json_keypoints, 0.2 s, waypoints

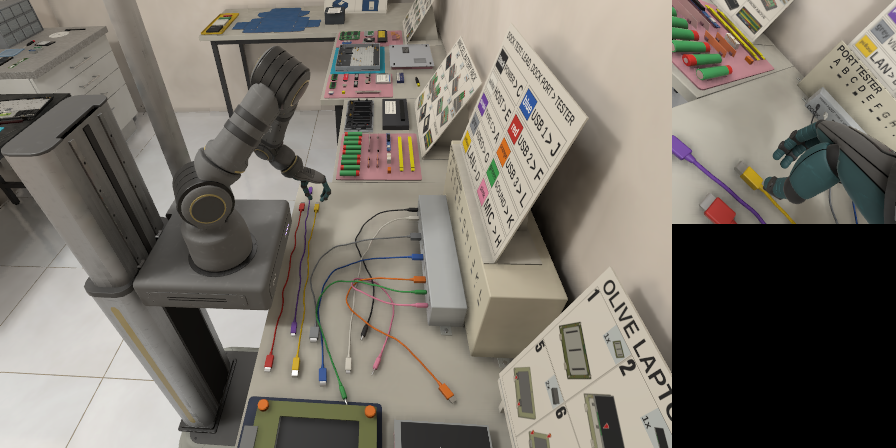R 221 311 56, 0 5 -100, 100 3 0, 21, tips 13 23 104, 20 56 105, 5 56 105. Base. Camera 391 -594 776, -10 74 -67, 100 8 -5
{"arm": {"points": [221.1, 305.1, 175.9, 200.5, 310.9, 56.0, 241.3, 311.9, 56.0], "thumb": [12.6, 22.6, 104.3], "index": [20.4, 56.1, 105.2], "middle": [5.3, 56.0, 105.3]}, "base": [0.0, 0.0, 0.000]}

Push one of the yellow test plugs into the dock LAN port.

{"arm": {"points": [219.7, 308.0, 158.9, 199.2, 313.9, 39.0, 240.3, 314.4, 39.1], "thumb": [12.9, 22.1, 104.7], "middle": [5.2, 56.0, 105.6]}, "base": [0.0, -0.9, 0.000]}
